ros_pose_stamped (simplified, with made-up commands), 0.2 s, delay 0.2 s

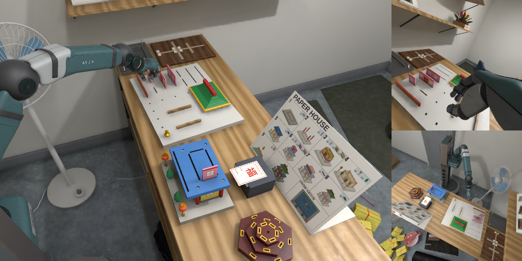R 445 -636 231, 36 0 -93, 7 -100 2, 16, tips 15 31 125, 24 62 125, 7 63 126. Base. Camera -515 -330 928, 61 -34 -72, -48 -88 1
pose: {position: {x: 0.4448, y: -0.6364, z: 0.2311}, orientation: {x: 0.983, y: 0.037, z: 0.182, w: 0.006}}
gripper: {position: 0.0164}
thumb: {thumb_x: 0.0148, thumb_y: 0.0309, thumb_z: 0.1246}
index: {index_x: 0.0237, index_y: 0.0619, index_z: 0.1253}
middle: {middle_x: 0.0069, middle_y: 0.0627, middle_z: 0.1259}
base: {forward: 0.0000, left: 0.0000, turn_left: 0.000}

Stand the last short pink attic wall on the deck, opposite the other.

pose: {position: {x: 0.4446, y: -0.6365, z: 0.2311}, orientation: {x: 0.983, y: 0.037, z: 0.182, w: 0.006}}
gripper: {position: 0.0169}
thumb: {thumb_x: 0.0148, thumb_y: 0.0307, thumb_z: 0.1247}
index: {index_x: 0.0237, index_y: 0.0627, index_z: 0.1253}
middle: {middle_x: 0.0069, middle_y: 0.0636, middle_z: 0.1259}
base: {forward: 0.1156, left: -0.0023, turn_left: -0.041}
